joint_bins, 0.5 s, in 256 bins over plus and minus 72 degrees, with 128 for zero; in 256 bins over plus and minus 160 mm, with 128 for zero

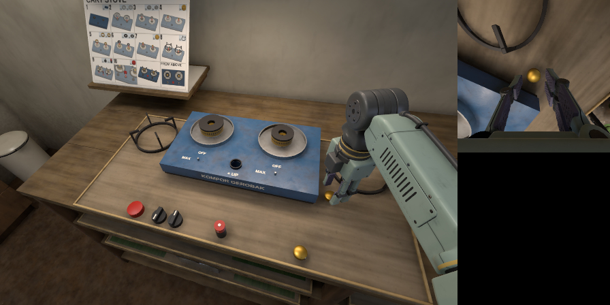R joints 52 94 -87 92 94 -93 -102, 771 -58 61, 0 0 -100, -62 -79 0, 43. Torso joints 618. Base. Camera 390 -68 554, 49 46 -74, 62 -78 -8

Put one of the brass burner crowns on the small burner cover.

128 125 126 129 125 130 129 83 128 128 128 128
